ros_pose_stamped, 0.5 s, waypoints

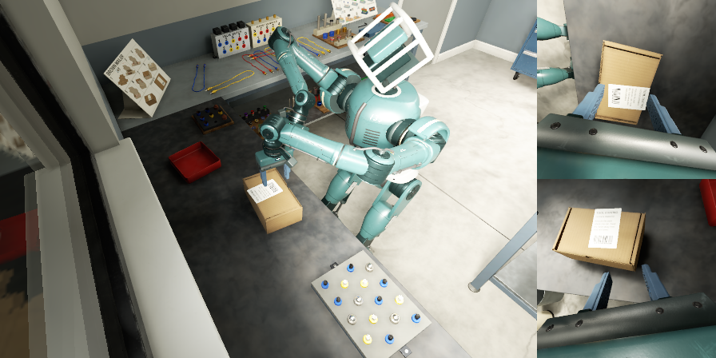R 403 -112 1047, 61 19 -77, 29 -96 0, 50. L 525 38 1093, 1 0 -100, 99 -12 1, 70. Base. Camera 866 663 1831, -31 -62 -72, -86 50 -6
right_pose: {position: {x: 0.4029, y: -0.1124, z: 1.0469}, orientation: {x: -0.930, y: -0.138, z: -0.336, w: 0.050}}
right_gripper: {position: 0.0500}
left_pose: {position: {x: 0.5249, y: 0.0385, z: 1.0935}, orientation: {x: 0.749, y: 0.662, z: 0.005, w: 0.001}}
left_gripper: {position: 0.0699}
base: {forward: 0.0000, left: 0.0000, turn_left: 0.000}

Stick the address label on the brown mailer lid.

right_pose: {position: {x: 0.4017, y: -0.1269, z: 1.0606}, orientation: {x: -0.941, y: -0.153, z: -0.297, w: 0.052}}
right_gripper: {position: 0.0501}
left_pose: {position: {x: 0.5194, y: 0.0528, z: 1.1043}, orientation: {x: 0.749, y: 0.662, z: 0.003, w: -0.002}}
